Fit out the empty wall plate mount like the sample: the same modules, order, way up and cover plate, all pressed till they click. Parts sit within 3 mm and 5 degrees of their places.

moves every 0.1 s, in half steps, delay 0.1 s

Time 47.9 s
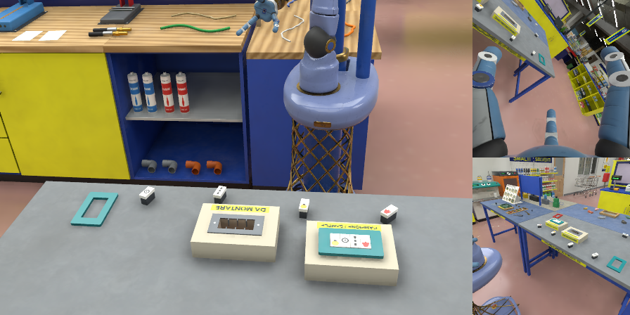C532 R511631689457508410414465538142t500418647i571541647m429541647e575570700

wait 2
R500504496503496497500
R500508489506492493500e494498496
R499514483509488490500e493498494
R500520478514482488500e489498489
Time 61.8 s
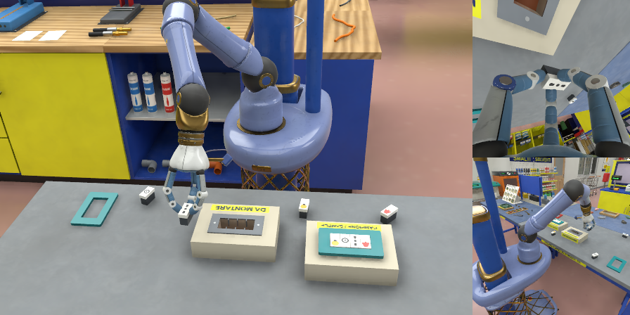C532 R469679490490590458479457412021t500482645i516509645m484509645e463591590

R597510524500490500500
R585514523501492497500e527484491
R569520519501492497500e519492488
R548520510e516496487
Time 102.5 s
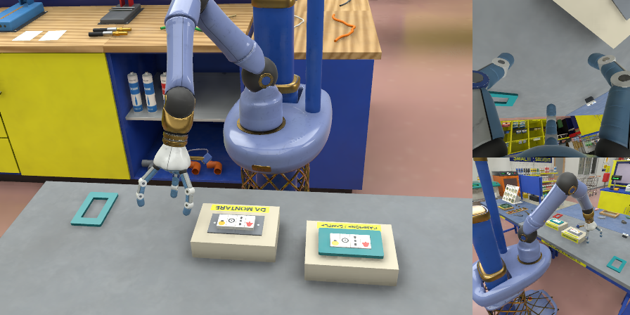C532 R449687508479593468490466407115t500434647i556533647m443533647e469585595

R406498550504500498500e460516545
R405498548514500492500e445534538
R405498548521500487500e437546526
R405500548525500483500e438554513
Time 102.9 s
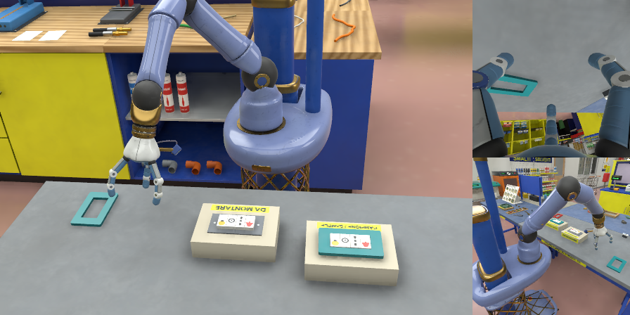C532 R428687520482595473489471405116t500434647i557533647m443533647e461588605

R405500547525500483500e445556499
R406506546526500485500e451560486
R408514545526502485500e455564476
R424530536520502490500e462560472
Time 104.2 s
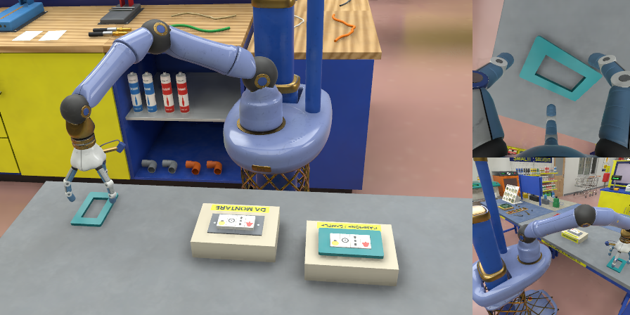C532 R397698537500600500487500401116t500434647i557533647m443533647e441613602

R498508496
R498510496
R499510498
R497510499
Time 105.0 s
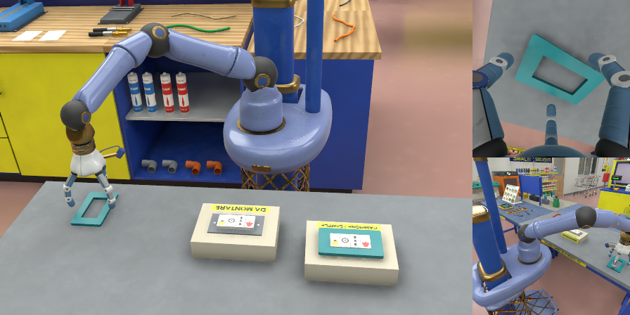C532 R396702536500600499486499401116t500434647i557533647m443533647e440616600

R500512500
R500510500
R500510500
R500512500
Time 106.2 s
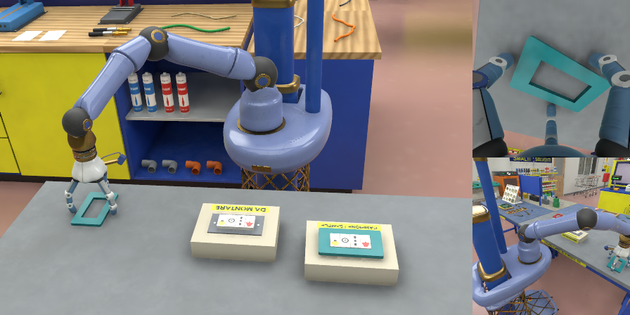C532 R396707536500600499486499401117t500434647i557533647m443533647e439617600

hold
Rt500504500i498499500m503498500
Rt500505500i496498500m504497500
Rm504497500
Rt500503500i496498500m504497500
Ri496498500m505498500
Ri496498500m505498500
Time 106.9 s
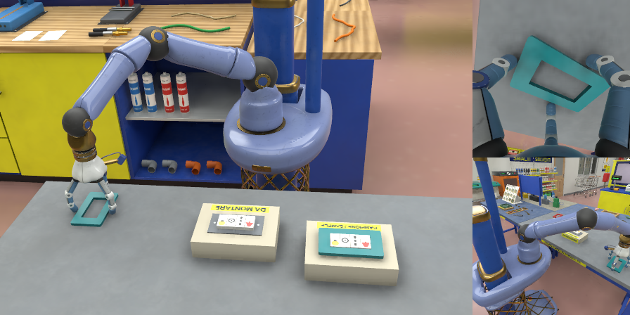C532 R396707536500600499486499401106t500439647i553531647m447530647e439617600

Rt500502500i496498500m505498500
Rt500503500i496498500m504497500
R500502500t500504500i496498500m500499500
Rt500501500i497498500m503498500
R500504500t500503500i495497500m506497500
Rm507497500
Rt500505500i493496500m508496500
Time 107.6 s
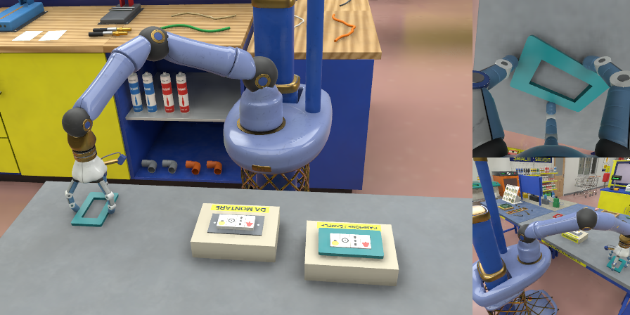C532 R396707535500600499486499401099t500441646i550529646m451528646e439617600

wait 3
R502482499500498500500
R506460498502494499500
R522442491502484499500
R542432482500472500500
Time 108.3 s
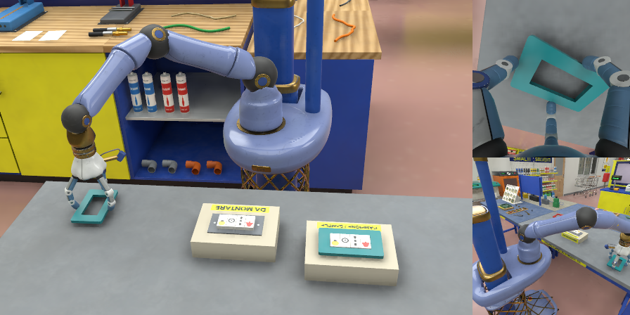C532 R397701535500600499490499401099t500441646i550528646m452528646e441613600

R552432478500466500500
R557440476499464498500
R564456471501462497500e515478500
R569470469502462499500
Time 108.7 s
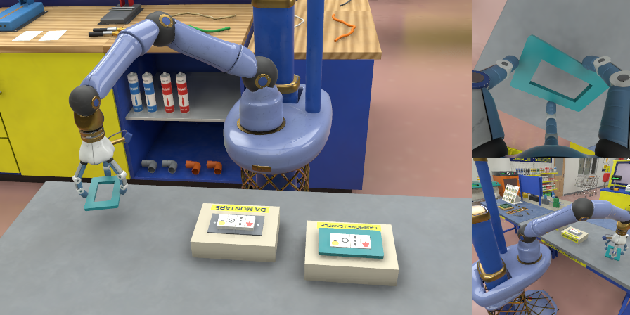C532 R408688530500600499516499401099t500441646i550528646m452528646e446605601

R577484466500464500500
R583492465499464498500
R583498465499462498500
R582498463499462498500e509496481
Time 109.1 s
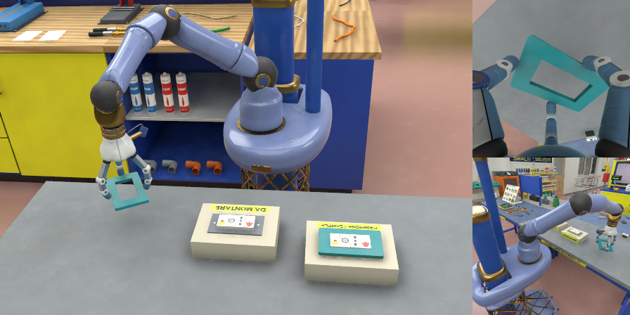C532 R426685523500600499543499410099t500441646i550528646m452528646e450601598

R582500463499464498500e509500479
R582500463499464498500e511498474
R582498463500464500500i493498500m507497500e512498471
R585498464500464500500
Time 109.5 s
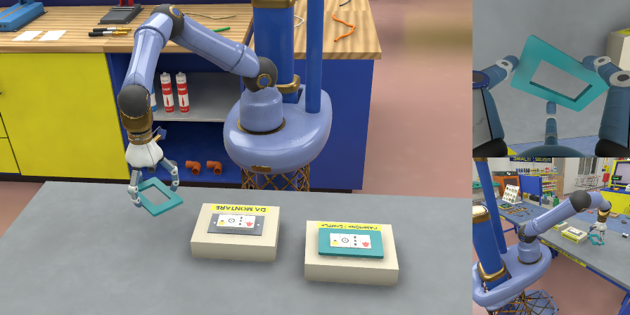C532 R444685514500600499566499425099t500441646i550528646m452528646e452601592

R585500464499462498500
R582500463499462498500
R582500463499464498500
R584500463499464498500e515512459
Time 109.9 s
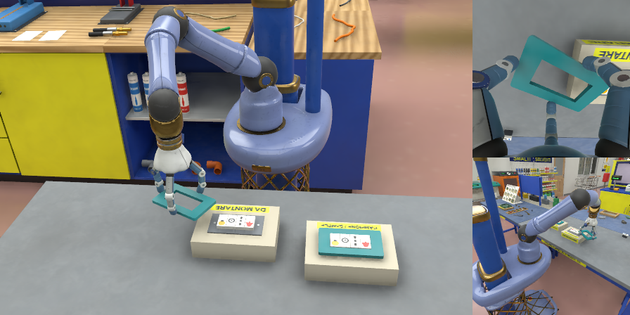C532 R460685507501600499583499444099t500441646i549529646m452528646e455601586

R584500463500462500500e514516457
R581500466500464500500e518514455
R574506469499468498500
R563510474499474498500
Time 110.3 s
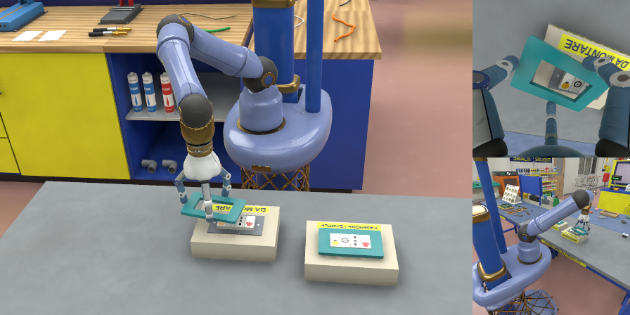C532 R481685498501600500596499472099t500441646i549529646m452528646e460605574

R543514480497482499500
R530514488498488501500
R515508494500494500500
hold
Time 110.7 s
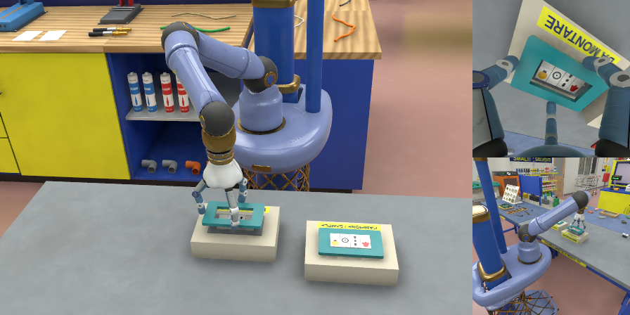C532 R489688495501600500599499485099t500441646i549529646m452528646e463606570

hold
hold
R501500502
R501504502
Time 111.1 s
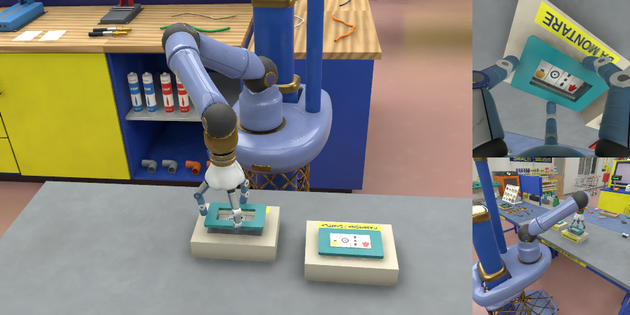C532 R490688494501600500599499485099t500441646i549529646m452528646e463607569

R500506500
R500508500502500499500
R498510501
R498510501
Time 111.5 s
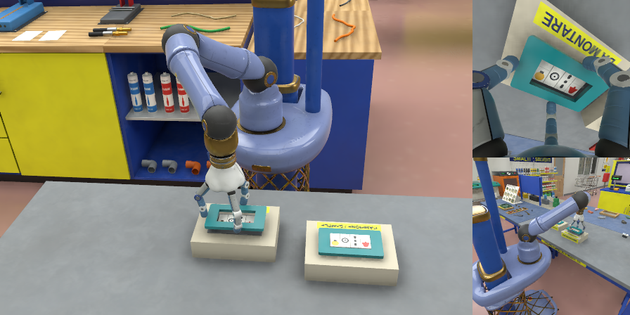C532 R490690494501600500599499485099t500441646i549529646m452528646e463607569

R501510502501500502500
R501510502
R500508500
R498508501
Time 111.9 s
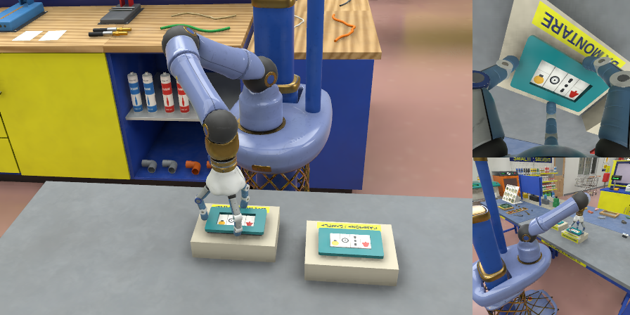C532 R490692495501600501599499485099t500441646i549529646m451528646e463608568

R498508501
hold
hold
hold
Rt500502500i497498500m504499500
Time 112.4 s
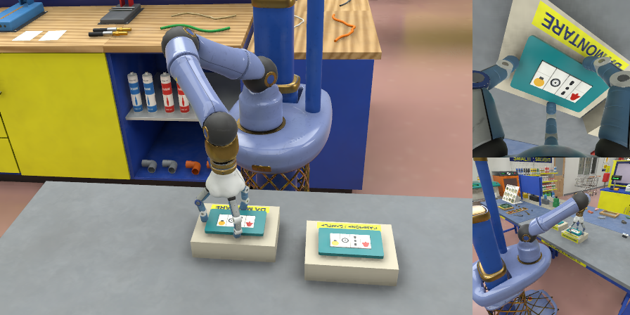C532 R490693495501600501599499485101t500441647i550529646m450529647e462609568

Rt500500501i499500500m500500501
Rt500499500i501501500m499500500
Rt500498500i502501500m499501500
Rt500497500i502501500m498501500
Rt500497500i502501500
Rt500499500i502501500m498501500
Rm498501500
R500500500
hold
R500494500
R500484500
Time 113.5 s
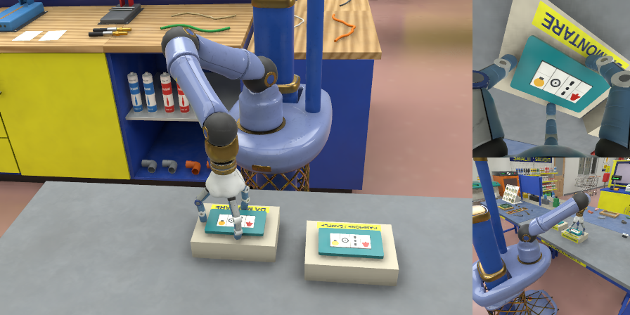C532 R490694495501600501599499485107t500438647i553531646m447530647e462609568

R502482499
R506486498500498500500
R506490498
Re497506499
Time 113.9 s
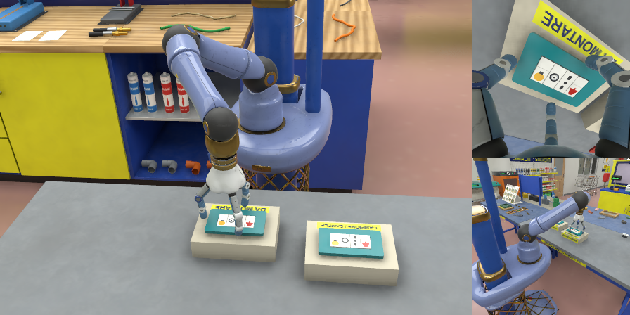C532 R491690494501600501599499486107t500438647i553531646m447530647e463607568

hold
hold
Rt500507500i495497500m505497500
Rt500512500i490494500m510495500
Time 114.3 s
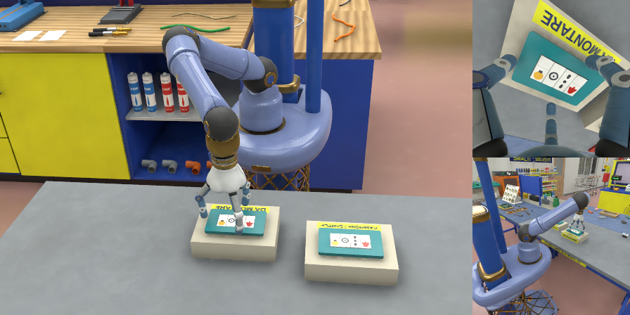C532 R491690494501600501599499486106t500439647i553531646m447530647e463608568

Rt500512500i489494500m511494500
Rt500508500i489494500m511494500
Rt500504500i490494500m510494500
Rt500503500i496497500m504497500
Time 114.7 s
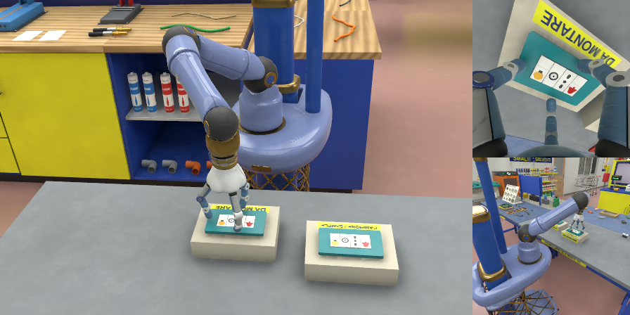C532 R491690494501600501599499486080t500451647i541524646m459524647e463608568

Rt500504500i496497500m504498500
Rt500505500m502499500
Rt500505500i498499500
Rt500502500i497499500m503498500
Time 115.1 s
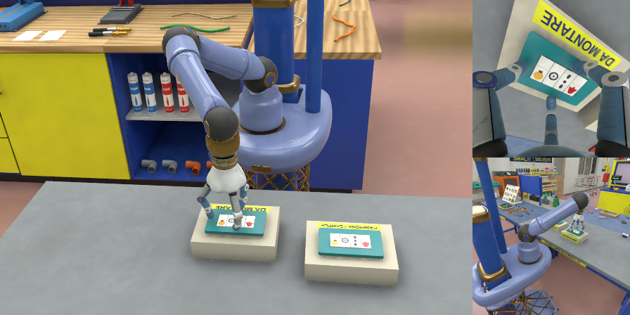C532 R491690494501600501599499486069t500457647i536521646m464521647e463608568

Rt500504499i494497499m506496499
Rt500501500i500500501m500499500
R500504500t500501500i501501500m499501500
R501510502
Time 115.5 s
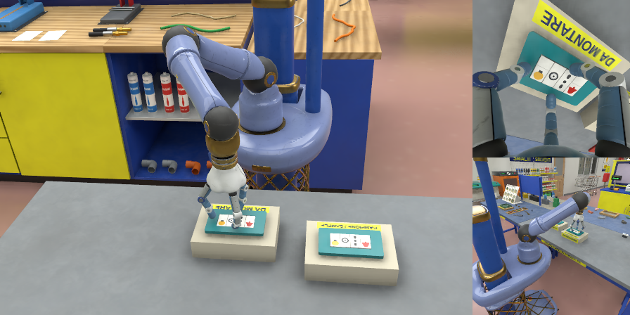C532 R491690494501600501599499486064t500459646i534520647m466519646e463608568

R501514502
R500514500i501500500
R500516500502500499500
R500520500m498501501
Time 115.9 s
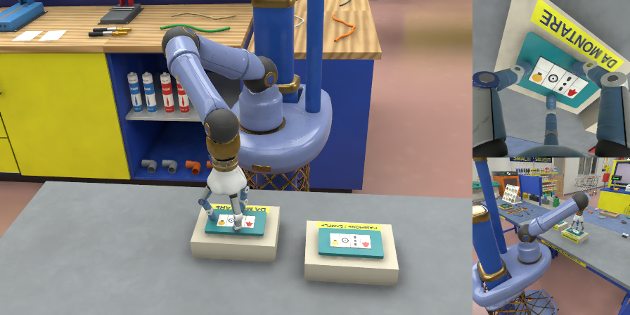C532 R491692494501600500599499486065t500459646i535520646m466520646e462609568

R500522500
hold
Rm498502502
Ri501500501
Rm497502502
R498510501
R498492501t500501501
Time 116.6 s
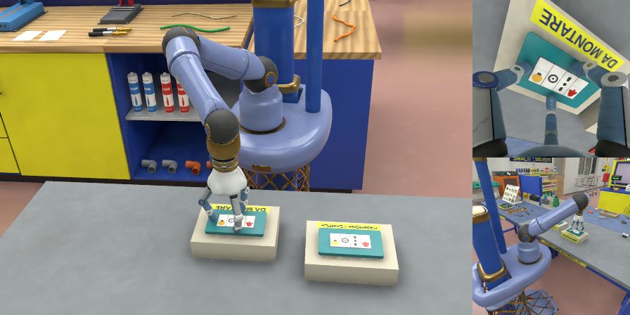C532 R491692494501600500599499486065t500459646i535520646m465520646e463609568

R492466506498500501500t500494501i507504501m491506502
R478438514491500504500t500488500i511506500m488507500
R460434528484500509500t500483500i514508500m486508500e488450566
R442450537477500512500t500482499i515509499m486508499
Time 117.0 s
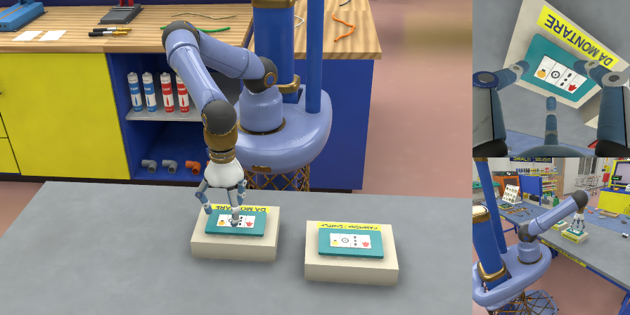C532 R488685495500600497599500486078t500454647i540523647m458524648e463604573

R433462541471500514500t500482499i516509499m485508499
R431464542471500514500t500483500i516510500m485509499
R436468540473500513500t500484501i516510500m484509500
R443474535477500512500t500487500i512507500m488507500e503470585
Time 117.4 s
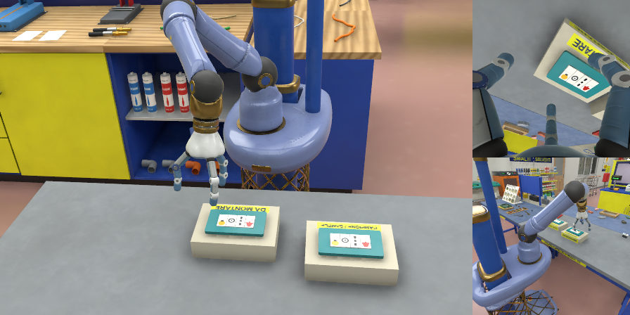C532 R474675503490597477599507485121t500432646i559534647m441534647e461592594

R455480528482500508500t500492500
R468486518487500505500
R482492510493500503500
R493496503
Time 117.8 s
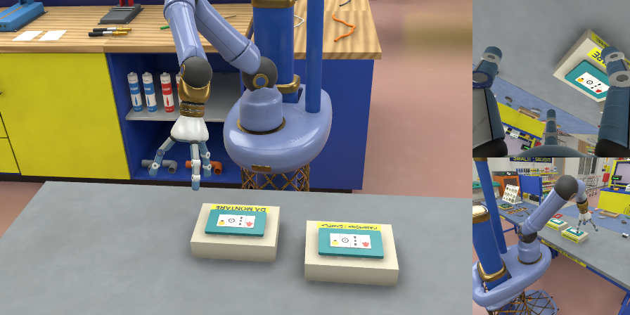C532 R464670509483591463598512484142t500418647i571541647m429541647e462587609

hold
hold
hold
hold
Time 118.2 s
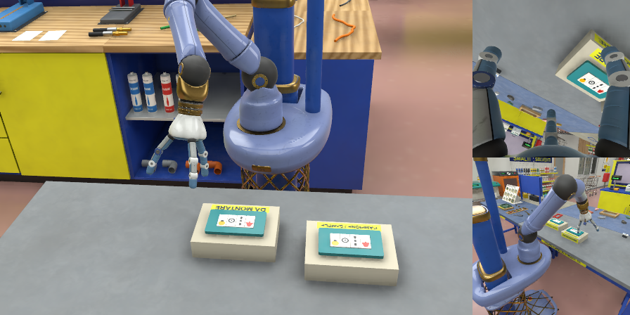C532 R463669510483591462598512484142t500418647i571541647m429541647e462587610

hold
hold
hold
hold
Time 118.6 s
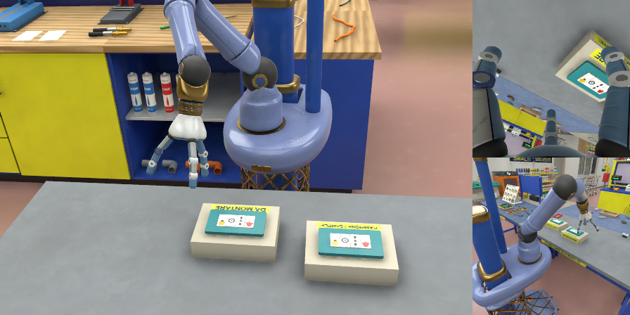C532 R463669510483591462598512484142t500418647i571541647m429541647e462587610

hold
hold
hold
hold
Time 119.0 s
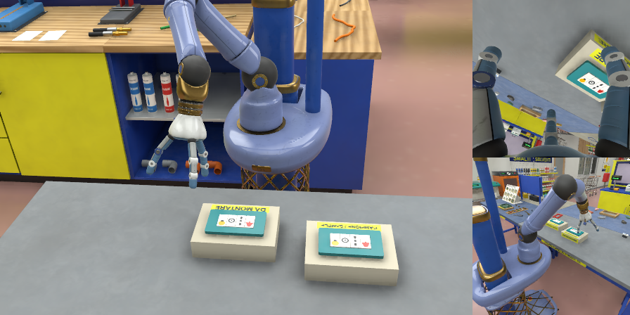C532 R463669510483591462598512484142t500418647i571541647m429541647e462587610

done
